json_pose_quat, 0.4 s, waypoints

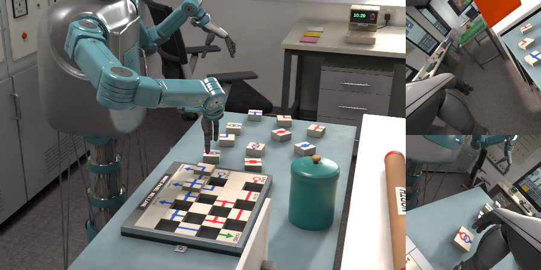R 404 -217 78, 0 0 -100, 3 100 0, 82, tips 15 -1 124, 21 95 125, 4 95 125. L 361 421 182, 0 0 -100, -97 -26 0, 96, tips 15 12 123, 21 -106 124, 4 -106 125. Base. Camera 579 -1830 789, -11 91 -39, 99 12 1
{"right": {"position": [0.404, -0.217, 0.078], "rotation": [0.000, -0.014, -1.000, 0.002], "gripper": 0.082, "thumb": [0.015, -0.001, 0.124], "index": [0.021, 0.095, 0.125], "middle": [0.004, 0.095, 0.125]}, "left": {"position": [0.361, 0.421, 0.182], "rotation": [0.001, -0.793, 0.609, 0.003], "gripper": 0.096, "thumb": [0.015, 0.012, 0.123], "index": [0.021, -0.106, 0.124], "middle": [0.004, -0.106, 0.125]}, "base": [0.000, 0.000, 0.000]}

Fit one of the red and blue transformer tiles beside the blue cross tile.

{"right": {"position": [0.406, -0.178, 0.066], "rotation": [0.000, 0.014, -1.000, -0.001], "middle": [0.004, 0.095, 0.126]}, "left": {"rotation": [0.000, -0.793, 0.609, 0.002]}}
